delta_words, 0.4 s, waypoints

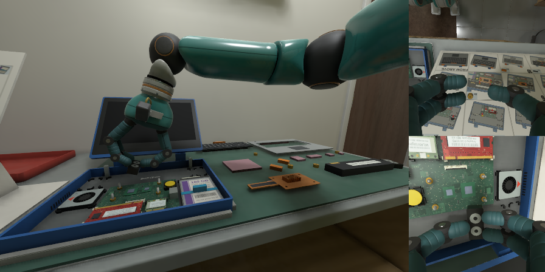R -146 112 271, -32 94 -10, -91 -34 -23, 14, tips 0 -17 130, 12 14 131, -12 14 131. L -400 -83 84, -1 100 0, -97 -1 -25, 24, tips 0 22 129, 12 -20 131, -12 -20 130. Base. Camera 166, 0 18 98, 100 0 0

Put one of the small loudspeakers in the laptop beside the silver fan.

R left 84 down 3 near 1 tipaway 1 close 14t500506496i500495497m500495497 L right 0 tipaway 0 close 1t500501500i500500500m500500500
